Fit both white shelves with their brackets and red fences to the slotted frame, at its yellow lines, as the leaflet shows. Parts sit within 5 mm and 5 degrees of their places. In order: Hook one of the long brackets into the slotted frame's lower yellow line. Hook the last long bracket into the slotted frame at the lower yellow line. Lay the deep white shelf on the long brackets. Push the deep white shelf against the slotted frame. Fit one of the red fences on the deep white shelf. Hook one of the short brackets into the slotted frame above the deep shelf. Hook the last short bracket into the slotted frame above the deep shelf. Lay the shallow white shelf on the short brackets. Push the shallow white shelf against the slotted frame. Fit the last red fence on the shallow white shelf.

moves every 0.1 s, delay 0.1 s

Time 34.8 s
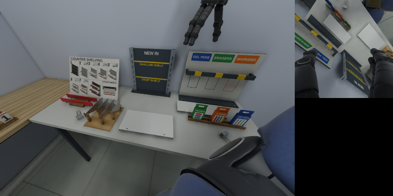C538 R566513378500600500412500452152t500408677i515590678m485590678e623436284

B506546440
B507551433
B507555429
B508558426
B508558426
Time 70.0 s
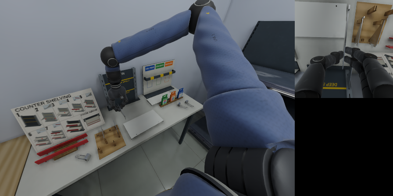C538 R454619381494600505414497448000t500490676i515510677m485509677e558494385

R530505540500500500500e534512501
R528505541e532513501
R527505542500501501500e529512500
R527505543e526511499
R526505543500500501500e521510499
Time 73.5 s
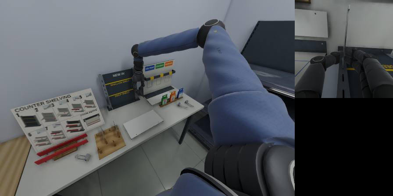C538 R481626445493600504415496448000t500490676i515510677m485509677e578510388

R497498502
R497498503
R498499502
R499501500
R499503499
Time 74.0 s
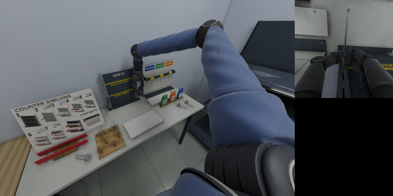C538 R480627446493600504415496448000t500490676i515510677m485509677e576510388

R499505499
R499505499
R500503499
R500500499
hold
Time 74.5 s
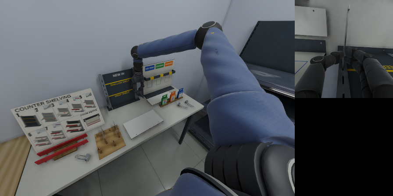C538 R480629446493600504415496448000t500490676i515510677m485509677e576512389

hold
Rt500510495i500491496m500491496
Rt500499500i500499500m500499500
Rt500498500i500501500m500501500
Rt500498500i500503500m500503500
Rt500497500i500504500m500504500
Rt500494500i500507500m500507500
Rt500494500i500505500
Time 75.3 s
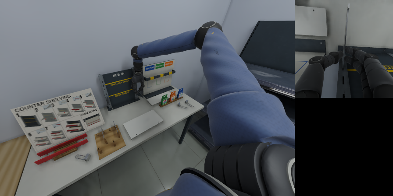C538 R480629446493600504415496448004t500486676i515513677m485512678e576512389

hold
hold
Ri500501500
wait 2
R499491499
R499482499t500495500i500505500m500505500
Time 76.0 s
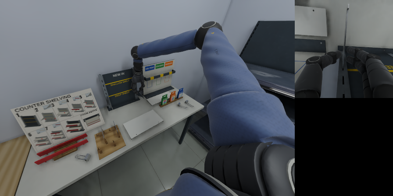C538 R480629446493600504415496448014t500481676i515518677m485518678e576512389

R500474498t500486500i500514500m500514500e500489496
R501470496500498500500t500479500i500521500m500521500e500484494
R501469489501493500500t500474500i500526500m500526500e503485494
R502474480501489499500t500473500i500528500m500528500
R503481476500487499500t500473500i500528500m500528500
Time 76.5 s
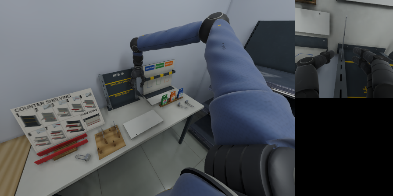C538 R480615443492600505419496442061t500457676i515541678m485541678e578504386

R503487476500486499500t500473500i500528500m500528500
R503493476500485499500t500472500i500528500m500526500
R503496475500485499500t500472500i500528500m500527500
R503499475499486499500i500518500m500516500e505495496
R503500475499486499500t500493501i500510500m500510500e504496497
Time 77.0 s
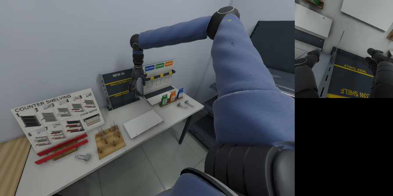C538 R482611430493600504438498422149t500413677i515585678m485584679e584500383

R503501475500485499500t500496499m500504499e505499498
R504504475500486499500i500501500
R504505476500486499500t500499499
R504505475500486499500m500501500
R504506475500486499500
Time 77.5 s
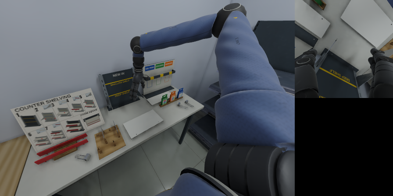C538 R484613417494600502461500408152t500408676i515590678m485590678e588498381

R504507476500485499500
R504508476500485499500e503500499
R504508476500486499500
R503508476500486499500
R504509477500486499500
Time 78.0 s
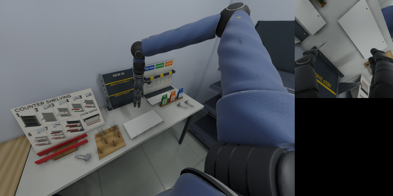C538 R486618405495600502488501401152t500408676i515590678m485591678e591498380

R505510477500486499500
R505511477500486499500
R505512478500485499500
R505512479499485499500e504512504
R505512479499486499500e506519506
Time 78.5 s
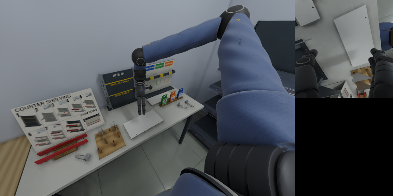C538 R489625393497600501517501401152t500408676i515590678m485591678e592500380

R506514479500486499500e505517505
R506515480500486499500
R505516480500486499500
R505519480500486499500
R505521482500487499500
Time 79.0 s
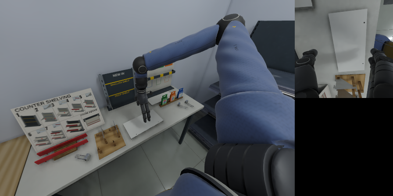C538 R492634382499600500543501410152t500408676i515590678m485591678e593506383

R504524485500490500500
R502524490500493500500
R501520494e500520507
R500514497500499500500e504524506
R499507498e505518504
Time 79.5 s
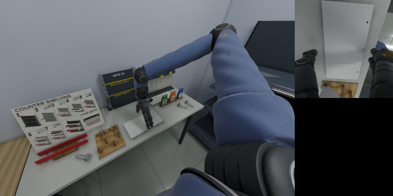C538 R494647377500600500555500417152t500408676i515590678m485591678e591514386

hold
R500498499
hold
hold
hold
R499505498
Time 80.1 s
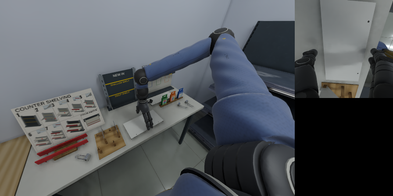C538 R494648377500600500555500417152t500408676i515590678m485591678e592518387

R499511496
R499513496
R499511498
R499510499
R499509498
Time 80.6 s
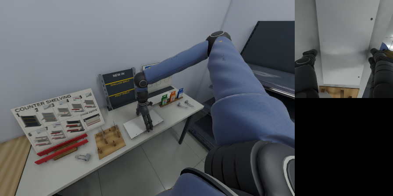C538 R494654376500600500555500416152t500408676i515590678m485591678e590521388

R500505498
R500501499
hold
Rt500505500i500496500m500496500
Ri500495500m500495500
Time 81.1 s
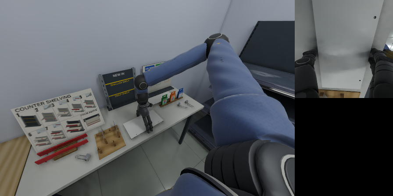C538 R494657376500600500555500416152t500408676i515590678m485591678e589523389

Rt500505500m500495500
Rt500504500i500496500m500495500
Rt500504500i500496500m500495500
Rt500499500i500501500m500499500
Rt500509503i500494502m500493502
Rt500520505i500486504m500486504
Rt500527506i500480505m500480505
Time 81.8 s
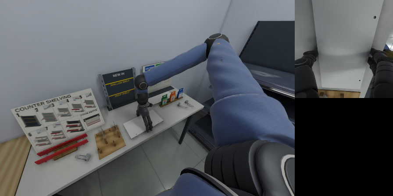C538 R494657376500600500555501416146t500415677i515584679m485583678e590523389

hold
Rt500526504i500480504m500480504
Rt500525504
hold
R499497499i500481504
R499489499
R499479499t500523504i500482503m500481503e505487495
R498467502i500483503
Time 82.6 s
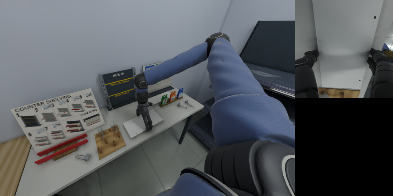C538 R494654376499600500555501416144t500416677i515583679m485583678e590523389

R495459507t500522504m500482503
R492455512499501499500t500522504i500484503m500483504
R489454517t500520504i500485503m500484504e499477493
R485455521499501499500t500519504i500486503m500485504e493476494
R482458522499501499500t500518504e488479496
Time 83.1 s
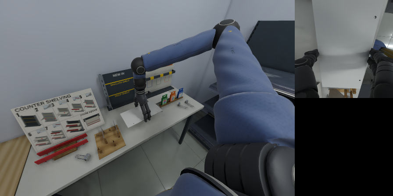C538 R490631383500600499554499416144t500416677i515583678m485583678e591510385

R478463525499501499500i500487504m500486504e482481498
R474467527499501499500i500487503
R470474529499501499500
R466481530499500499500t500519504i500485503m500484503
R463488531499500499500t500520504e460495506
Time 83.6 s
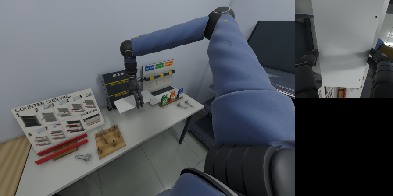C538 R476615398502600496553496415144t500416677i515583678m485583679e580500384

R463493531500501500500e458497505
R468501528500501500500
R474508524t500519504
R483512517
R491512510
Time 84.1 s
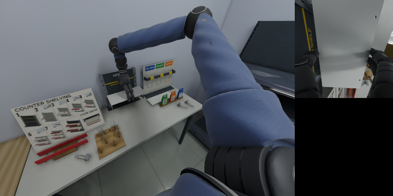C538 R459615414503600494552493415144t500416677i515583678m485583678e559499387

R497506503t500518503i500487503m500486503
R499501499
R500499498t500517503
Rt500517504
hold
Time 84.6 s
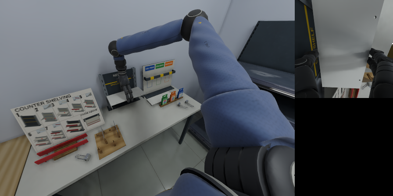C538 R458618416502600494552494415144t500415677i515583678m485582678e556502388

Rt500516504i500488503m500488503
Ri500489503
Rt500516504
hold
R498503500i500488503
R497509500499500500500
R498511500
R499509500t500517504m500487503
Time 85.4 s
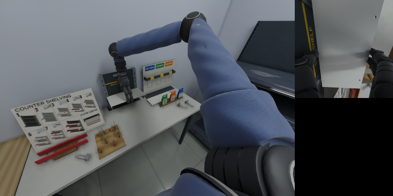C538 R457621417502600493552493415145t500415677i515583678m485583678e555504389

R500507499
R500506498
R500503498
hold
hold
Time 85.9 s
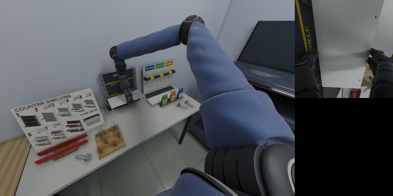C538 R457625417502600493552493415145t500416677i515583678m485583678e555506390

R499499497501500500500t500513503i500491502m500490502
R500498496502500500500t500504501i500497501m500497501
R501494496506500502500t500499500i500501500m500501500e509495498
R501491496510500505500
R503488492512500507500
R505487490513500508500t500504501i500498501m500497501
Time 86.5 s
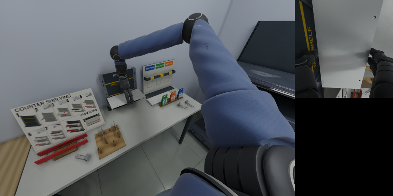C538 R458624416499600502552502415148t500413676i515584678m485584678e559504389

R506489489513500508500t500511503i500493502m500492502
R505490490512500508500t500504500i500497500m500497500
R504491491511500507500t500502499i500497499m500497499
R503493491509500506500t500499498i500499499m500498499
R502497493505500503500t500501499i500497499m500497499
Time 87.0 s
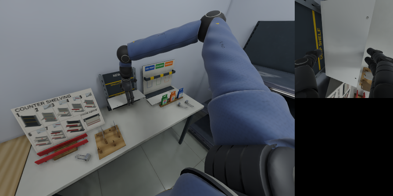C538 R460618412484596525550530418136t500420678i515580679m485579679e575503386

R501499496502500501500t500503500i500496500m500496500e505500499
R498500502t500504500i500496500
R495499506t500505501i500497501m500496501
R495499508t500501500i500498500m500499500
R494499508t500503501i500496501m500495501
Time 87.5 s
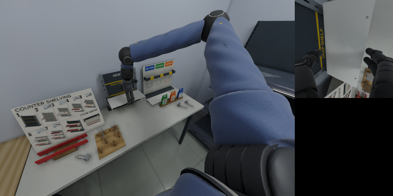C538 R459618412482594530549535420128t500424677i515575678m485574678e577503386

R494499508t500510502i500491501m500490501
R494499508t500514502i500489501m500488501
R494499508t500497499i500503499m500503499
R494499507m500509499
Ri500508499m500510499
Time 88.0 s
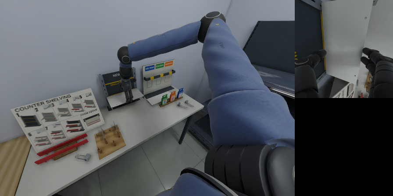C538 R456618417482594530549535420110t500434679i515567679m485566679e574504387

Ri500504499m500506499
R500499499m500502499
Rm500499500
Ri500499500
hold
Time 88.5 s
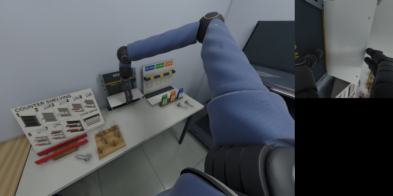C538 R456619419482594530549535420129t500425677i515576678m485576678e573504387

hold
R499488499m500499500
R498476497t500503500i500495500m500495500e502489495
R492468489499500500500t500511500i500487500m500488500e496482493
R484468479498500499500i500487500m500487500
R475477468498500498500t500509500i500487500m500487500
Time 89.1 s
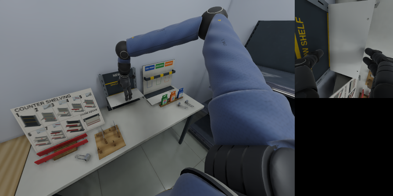C538 R454610417481594529549535420120t500428677i515570678m485570678e573499385

R469489460497500497500t500505500i500487500m500487500
R466497457496500497500t500504500i500487500m500487500e459491500
R466501457496500498500t500506499i500487500m500488500e458493499
R466502456496500498500t500508499i500488500m500488500e458496499
R467503457496500498500t500510500i500488500m500488500e456499498
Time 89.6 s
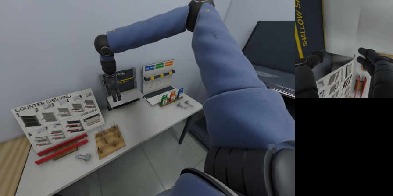C538 R438605396485596524550528418089t500438677i515550678m485550678e554491383

R466504457496500498500t500510500i500488500m500488500
R466506457497500498500t500512500i500488500m500488500
R467508458497500498500t500512500i500488500m500488500
R466510458496500498500t500512500i500488500m500488500e455505494
R466512458496500498500t500512500i500489500m500488500
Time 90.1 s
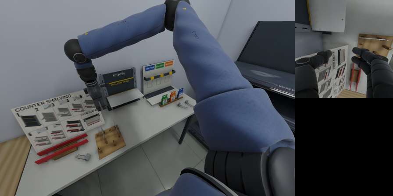C538 R420608373490598518551521416056t500455676i515533678m485533678e529491382

R467513459496500498500t500512500i500496500m500495500
R467514460496500498500t500511500i500496500m500495500
R467515459496499498500t500511500i500497500e455512490
R466515459496499498500t500501500m500497500
R467514459497500498500t500508498i500491498m500491498
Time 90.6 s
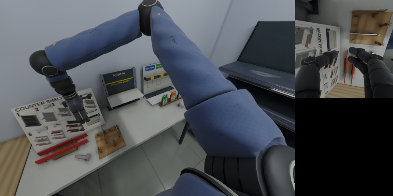C538 R402617351494599510552512415028t500472676i515523678m485522678e503495376

R467516459497500499500t500501500i500500501m500499500
R467517461497500499500t500509498i500496499m500495499e459518485
R468520461496500498500t500500501i500503501m500504501e459519483
R470523463496500498500t500502500i500499500m500499500
R475527469t500499502i500503501m500504501
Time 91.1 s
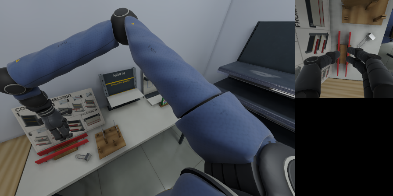C538 R382628328499600503552503415018t500478675i515519678m485518677e474506366

R481530476498500500500
R490526487
R497521495i500501500m500501500
R500510499
R501502499
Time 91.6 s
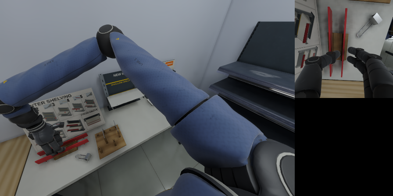C538 R375641319500600500552500414021t500478677i515521678m485521678e466515363

hold
hold
R500499500
hold
hold
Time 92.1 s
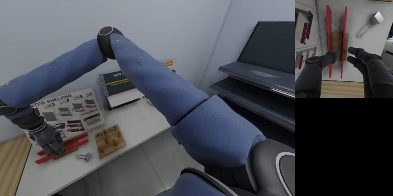C538 R375642319499600500552501414021t500478677i515521678m485521678e466516364

hold
R499505499
R497512500
R497514500
R499513499e495508499
